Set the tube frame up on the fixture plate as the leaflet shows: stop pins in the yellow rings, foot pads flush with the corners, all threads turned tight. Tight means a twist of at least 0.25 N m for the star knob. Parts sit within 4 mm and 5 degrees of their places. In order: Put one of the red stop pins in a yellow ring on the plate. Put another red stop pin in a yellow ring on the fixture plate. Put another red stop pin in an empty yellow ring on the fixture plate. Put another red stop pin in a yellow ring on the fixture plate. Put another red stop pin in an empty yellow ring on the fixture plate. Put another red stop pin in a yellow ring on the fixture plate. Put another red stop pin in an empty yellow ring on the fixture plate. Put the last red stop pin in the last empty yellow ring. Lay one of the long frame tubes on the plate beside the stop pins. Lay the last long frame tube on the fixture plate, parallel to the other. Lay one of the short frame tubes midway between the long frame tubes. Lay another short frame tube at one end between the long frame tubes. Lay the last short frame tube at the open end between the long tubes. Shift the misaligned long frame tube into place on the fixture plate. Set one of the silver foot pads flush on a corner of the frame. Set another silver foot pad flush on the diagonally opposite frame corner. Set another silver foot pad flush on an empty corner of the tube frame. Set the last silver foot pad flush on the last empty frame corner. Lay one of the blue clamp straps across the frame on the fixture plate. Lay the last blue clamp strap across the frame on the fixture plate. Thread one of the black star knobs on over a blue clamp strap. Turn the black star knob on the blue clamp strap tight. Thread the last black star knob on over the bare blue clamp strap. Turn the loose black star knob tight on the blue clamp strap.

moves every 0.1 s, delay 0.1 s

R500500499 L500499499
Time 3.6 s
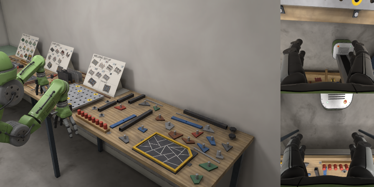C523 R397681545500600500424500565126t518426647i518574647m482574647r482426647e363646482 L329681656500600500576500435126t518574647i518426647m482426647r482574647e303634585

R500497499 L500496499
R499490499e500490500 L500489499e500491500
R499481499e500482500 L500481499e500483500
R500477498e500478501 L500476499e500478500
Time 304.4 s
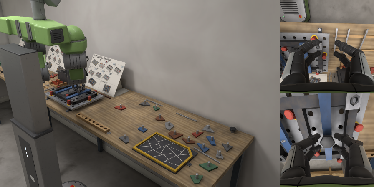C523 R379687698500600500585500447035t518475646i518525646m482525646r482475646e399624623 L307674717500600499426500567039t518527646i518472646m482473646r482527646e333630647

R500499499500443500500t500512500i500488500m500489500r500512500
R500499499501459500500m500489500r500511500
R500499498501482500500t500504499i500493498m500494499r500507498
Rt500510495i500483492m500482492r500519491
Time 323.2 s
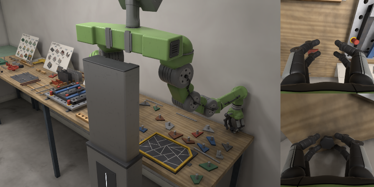C523 R646706588502600503448499586032t518477647i518525647m482525647r482475647e584640539 L425674661500600499424500566039t518527646i518472646m482473646r482527646e452630592

Rt500505500i500493500m500493500r500507500
Rt500500499i500495500m500500499r500500499
Rt500506497i500492497m500490496r500510496
Rt500516493i500480491m500476490r500523490
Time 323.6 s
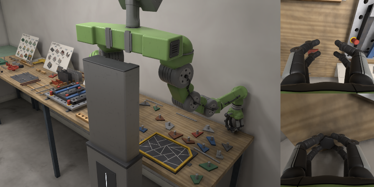C523 R646706588502600503448499585017t518483647i518517647m482520647r482480647e584640539 L425674661500600499424500566039t518527646i518472646m482473646r482527646e452630592

Rt500524489i500469483m500465483r500535482
R499495499t500525487i500467480m500461478r500539478
R498489498t499523488i500468481
R495482494499500500500t499521489i500470483m500464481r500536481
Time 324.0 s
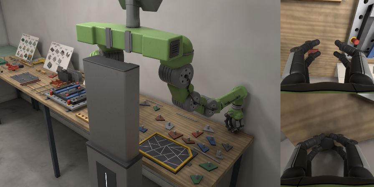C523 R646705588502600503448499586008t519489645i518513645m482518646r482483646e583640539 L425674661500600499424500566039t518527646i518472646m482473646r482527646e452630592

R490476488499500501500t499519490i500471484m500466482r500534482
R488476486498500502500t499518491i500473485m500467483r500533483
R489480487i500474486m500468484r500532484
R492479492499494501500t499517491
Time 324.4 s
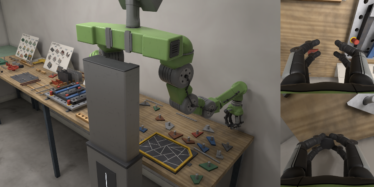C523 R642695584501600501448500586008t519489645i518513645m482518646r482483646e580641536 L425674661500600499424500566039t518527646i518472646m482473646r482527646e452630591

R494475497499483501500m500469484r500531484
R489467503499471501500
R478463509499461501500t499516492i500475487m500469485
R466466515500455500500
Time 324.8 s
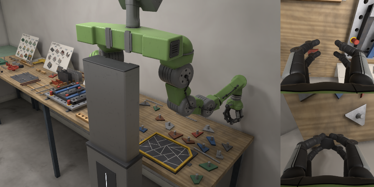C523 R638684584500600501425500566008t519489645i518513645m482518646r482483646e578636536 L425674661500600499424500566039t518527646i518472646m482473646r482527646e452630592

R455475519500453500500
R450486521499452500500
R449494523499452500500
R449498523500453501500i501475487r501531484
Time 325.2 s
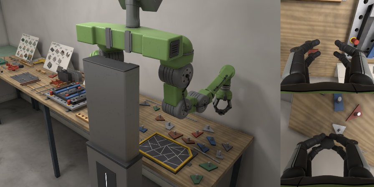C523 R619675592501600500400501501008t519489645i518513645m482518646r482483646e567633537 L425674661500600499424500566039t518527646i518472646m482473646r482527646e452630592

R449500522500453501500i501475487r501531484
R450500522500453501500i501475487r501531484
R449500522500453501500
R449500522500453500500
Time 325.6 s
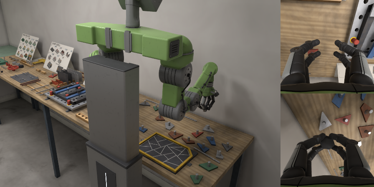C523 R597675603500600500423500436008t519489645i518513645m482518646r482483646e557631538 L425674661500600499424500566039t518527646i518472646m482473646r482527646e452630592

R449500522500453500500
R450499523500453501500e483490508 Le500501500
R450499522500453501500
R450499522501453501500
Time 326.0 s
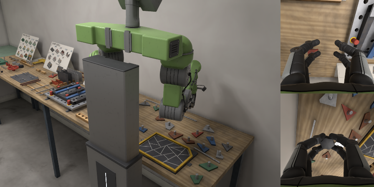C523 R575675613500600499483499401008t519489645i518513645m482518646r482483646e549628542 L425674661500600500424500566039t518527646i518472646m482473646r482527646e452630592

R450499522501454501500
R450499522501454500500
R450499522501453500500i501475487m501469484r501531484
R449499522500453501500i501475487m501469484r501531484
